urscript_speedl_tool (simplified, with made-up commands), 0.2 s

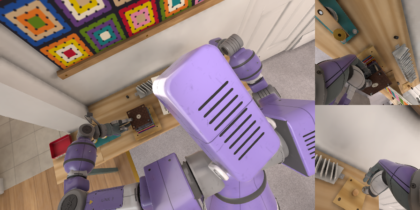R 177 811 570, 0 100 0, -24 0 97, 13, tips 15 33 124, 24 61 126, 7 61 125, -10 41 65. L -270 800 212, 91 11 39, 10 -99 4, 2, tips 14 -39 124, 24 -56 125, 7 -56 125, -10 -43 56. Base. Camera 926, -15 93 34, 99 16 0

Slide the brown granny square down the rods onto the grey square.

right: speedl(in_tool([0.000, 0.000, 0.000, 0.00, 0.00, 0.00]), a=5)
right: rq_move(222)
right: set_thumb([0.000, 0.000, 0.000])
right: set_index([0.000, 0.000, 0.000])
right: set_middle([0.000, 0.000, 0.000])
right: set_ring([0.000, 0.000, 0.000])
left: speedl(in_tool([-0.001, -0.012, 0.010, 0.51, 0.00, -0.01]), a=5)
left: rq_move(255)
left: set_thumb([0.000, 0.000, 0.000])
left: set_index([0.000, 0.000, 0.000])
left: set_middle([0.000, 0.000, 0.000])
left: set_ring([0.000, 0.000, 0.000])
set_base([0.000, 0.000, 0.00])
